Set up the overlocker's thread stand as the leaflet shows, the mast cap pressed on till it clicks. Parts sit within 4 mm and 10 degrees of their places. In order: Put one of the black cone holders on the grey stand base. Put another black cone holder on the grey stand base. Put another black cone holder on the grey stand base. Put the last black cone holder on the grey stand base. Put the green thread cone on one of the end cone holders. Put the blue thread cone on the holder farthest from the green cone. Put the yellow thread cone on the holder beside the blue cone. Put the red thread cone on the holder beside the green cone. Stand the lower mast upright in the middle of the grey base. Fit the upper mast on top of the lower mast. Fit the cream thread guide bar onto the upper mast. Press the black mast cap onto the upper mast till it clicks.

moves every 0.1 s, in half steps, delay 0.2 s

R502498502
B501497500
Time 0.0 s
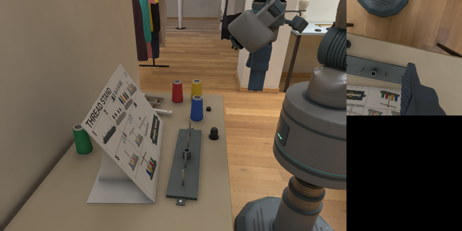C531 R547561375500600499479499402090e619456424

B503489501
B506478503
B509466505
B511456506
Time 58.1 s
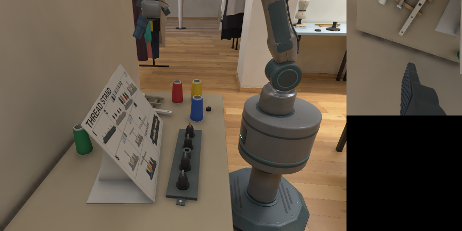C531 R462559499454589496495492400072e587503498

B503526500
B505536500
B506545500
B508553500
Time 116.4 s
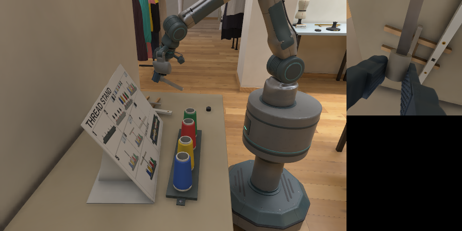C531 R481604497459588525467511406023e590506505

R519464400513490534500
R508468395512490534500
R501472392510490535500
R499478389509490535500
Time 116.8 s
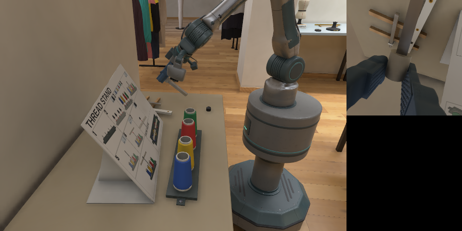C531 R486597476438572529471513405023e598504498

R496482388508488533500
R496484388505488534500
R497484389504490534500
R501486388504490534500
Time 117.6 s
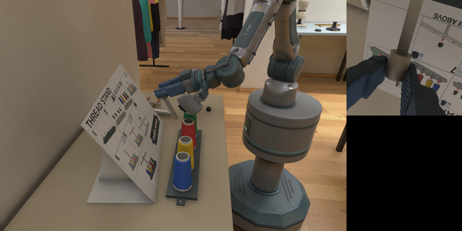C531 R486592429408532524478509403023e594514473

R551502403498490536500
R567508420498490532500
R575512439497490529500
R566512462498492520500
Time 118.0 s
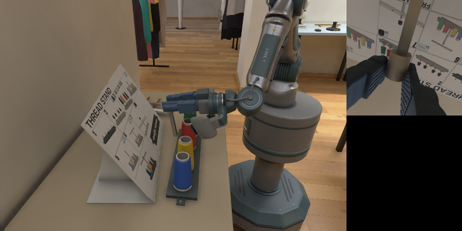C531 R497593407402507517483502402023e595523458

R550510480500494512500
R525502493
R510500499500500502500
hold
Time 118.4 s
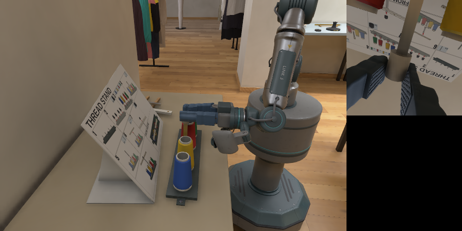C531 R506595403401499514486500401023e599526452

hold
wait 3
R502498504
hold
hold
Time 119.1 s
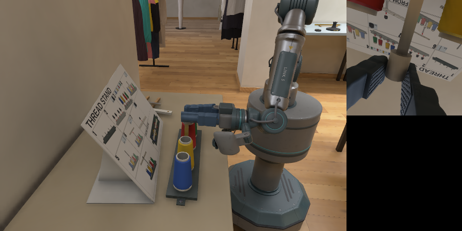C531 R506595403401499514486500401023e598526452

hold
R502504502496500500500
R504514502
R504518501496498501500
R504516501
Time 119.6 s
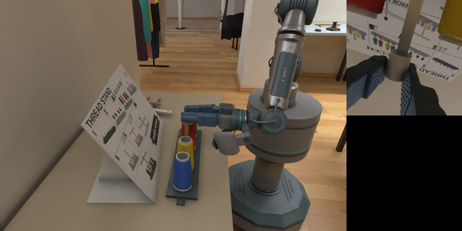C531 R506597403401499514486498401023e598527452

R503522504
R502530502
R500528502
R502520502
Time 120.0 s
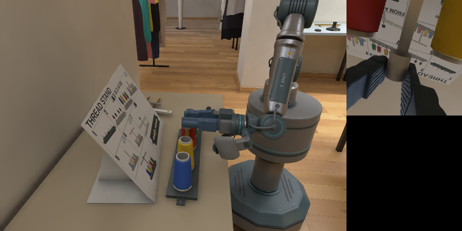C531 R506602403401499513487497401023e597530449

hold
R502502502
hold
hold
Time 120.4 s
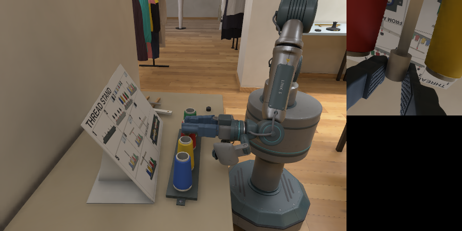C531 R506605403401499513487497401023e596532448

R502496502500500500510
R502496502500500500508
hold
hold
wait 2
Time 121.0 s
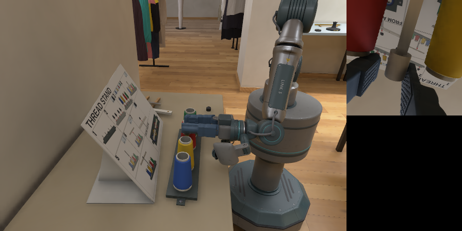C531 R506605403401499513487498401031e596531448

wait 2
R508480499
R513462496
R518450497506504497500
R516452499515506493500
R512466502525508490500
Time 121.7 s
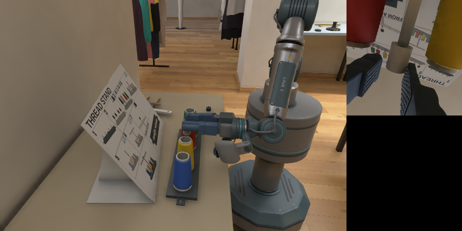C531 R508601403401499513487498401031e599528450

R506478506531510488500
R504488508532512485500
R502486512533514482500
R501486515532512482500
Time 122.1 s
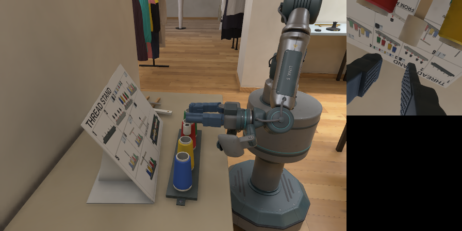C531 R509595403402504520481517403031e601526452

R499486516533512480500
R499488521532512479500
R500488522532510478500
R499490523531510478500
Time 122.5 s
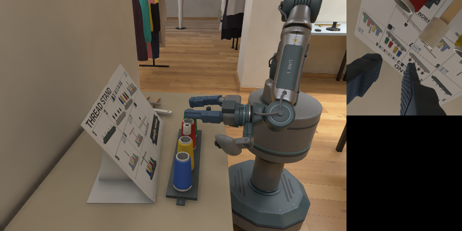C531 R509593406405511530477542412031e601525453

R497490525530510476500
R496492527530510474500
R495490529528508474497
R497492530528508474500
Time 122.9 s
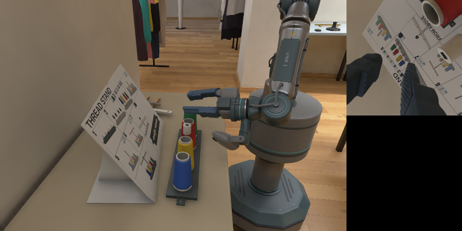C531 R508592410410519540480564426031e600524454

R496492531527508473500
R496492531526506470500
R495492533526506470500
R494494535526506470500
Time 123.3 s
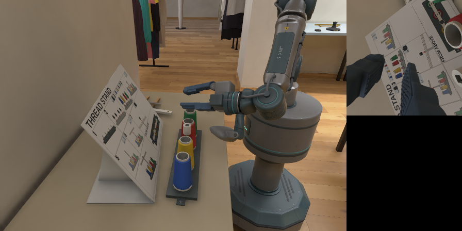C531 R507591416417527549491580441028e598523456

R492496534524506469500
R492496536522504468500
R493496539521502466500
R493498539520502465500
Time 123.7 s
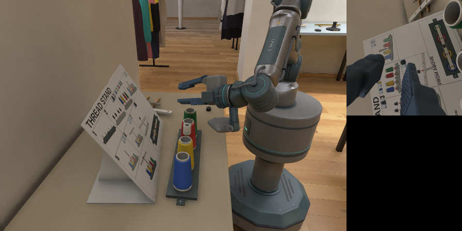C531 R505590423426535557509590457028e595523458

R491498538519502465500
R492500536518500464500
R492500538516500465500
R491502540514498465500
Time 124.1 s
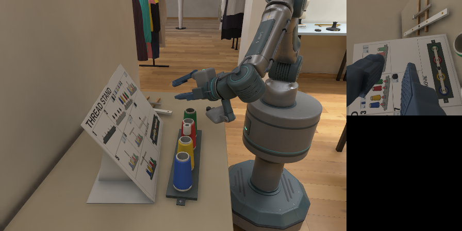C531 R503590430436544563531590469028e592522461

R490504542513498462500
R490504540511496461500
R490506540511494463500
R489508539510494462500
